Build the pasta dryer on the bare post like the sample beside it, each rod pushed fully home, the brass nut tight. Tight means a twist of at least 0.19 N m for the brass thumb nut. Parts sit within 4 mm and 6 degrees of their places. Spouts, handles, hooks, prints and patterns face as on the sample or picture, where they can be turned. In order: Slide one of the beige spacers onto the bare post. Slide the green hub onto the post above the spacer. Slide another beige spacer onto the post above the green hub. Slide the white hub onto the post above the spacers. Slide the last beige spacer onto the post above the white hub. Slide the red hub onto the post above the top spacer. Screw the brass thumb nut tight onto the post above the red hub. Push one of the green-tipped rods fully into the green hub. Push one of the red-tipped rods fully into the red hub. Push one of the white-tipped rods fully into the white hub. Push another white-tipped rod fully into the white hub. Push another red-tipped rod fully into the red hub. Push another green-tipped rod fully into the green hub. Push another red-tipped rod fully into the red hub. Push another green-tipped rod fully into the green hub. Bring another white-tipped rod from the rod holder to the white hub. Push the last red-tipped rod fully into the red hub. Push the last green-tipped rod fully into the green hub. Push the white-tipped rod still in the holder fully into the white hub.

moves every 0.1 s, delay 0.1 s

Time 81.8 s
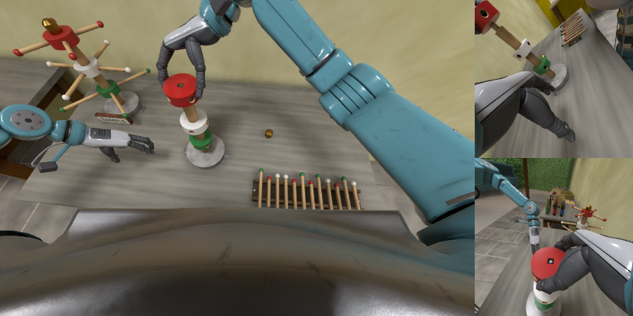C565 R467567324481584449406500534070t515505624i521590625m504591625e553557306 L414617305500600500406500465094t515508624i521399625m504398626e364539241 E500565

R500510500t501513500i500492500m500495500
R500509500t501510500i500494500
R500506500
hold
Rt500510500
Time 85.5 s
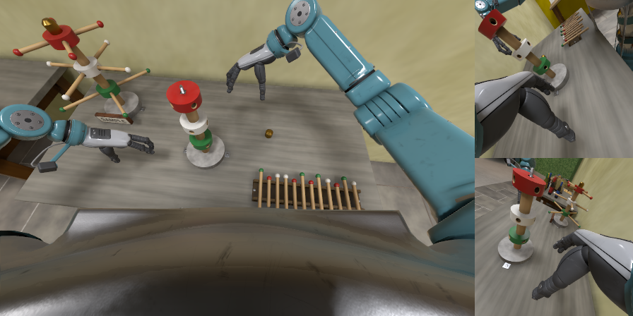C565 R508596351491597477405499530095t516492624i521602625m504602625e576564301 L414617305500600500406500465094t515508624i521399625m504398626e364539241 E500565

R539539505510498496500
R538538505510499497500
R536539503509499497500
R533538501508499497500
R523532498506499498500
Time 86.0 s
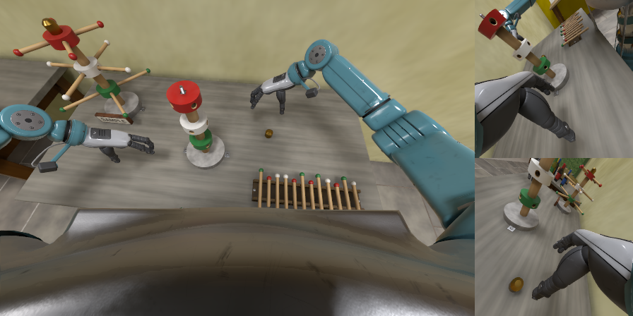C565 R528617354498600494404499527095t516492624i521602625m504602625e589572292 L414617305500600500406500465094t515508624i521399625m504398626e364539241 E500565

R512524494503499499500
R504513495
hold
hold
hold
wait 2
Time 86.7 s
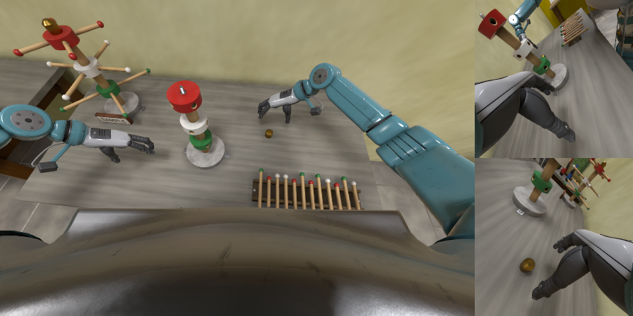C565 R535628353500600499403500525095t516492624i521602625m504602625e593576287 L414617305500600500406500465094t515508624i521399625m504398626e364539241 E500565

hold
R497510492t500507500i500494500m500495500
R495521485t500513500i500489500m500489500
R495530483t499513500i500489500m500488500
R496533486t499512500i500490500m500488500
R497529492t500512500i500489500m500488500
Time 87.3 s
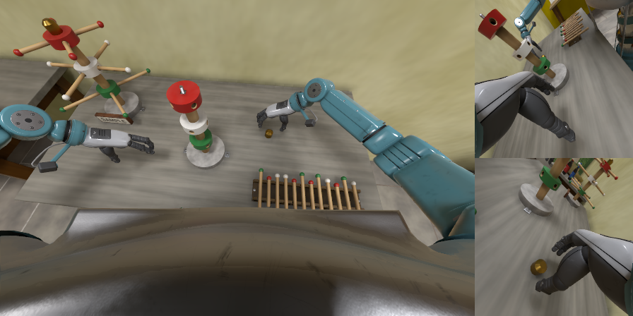C565 R533638347500600499403500525071t515505624i521590626m504591625e593580284 L414617305500600500406500465094t515508624i521399625m504398626e364539241 E500565

R498521498t500506500i500490500m500490500
R499511500t500504500i500496500m500495500
R500504500t500499500m500499500
Rt501510499i500494499m500497499
Rt500501500i500498500m500499500
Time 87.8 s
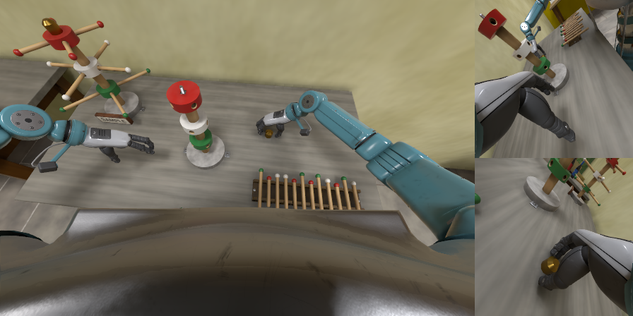C565 R533645346500600499403500525053t515513624i521581626m504580625e591583282 L414617305500600500406500465094t515508624i521399625m504398626e364539241 E500565

R500500500t500505500i500496500m500497500
Rt499500500
Rt500507500i500492500m500493500
Rt500511500i500488500m500488500
Rt500511500i500488500m500488500
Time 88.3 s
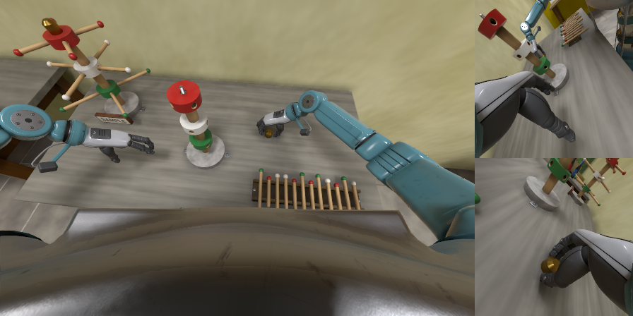C565 R533645346500600499403500525038t515520624i521573626m504574625e591583282 L414617305500600500406500465094t515508624i521399625m504398626e364539241 E500565

Rt500505500i500494500m500495500
Ri500496499
Rt502519494i499487495m500495497
Rt504534486i499477491m500489495
Rt505541480i499472488m501486494
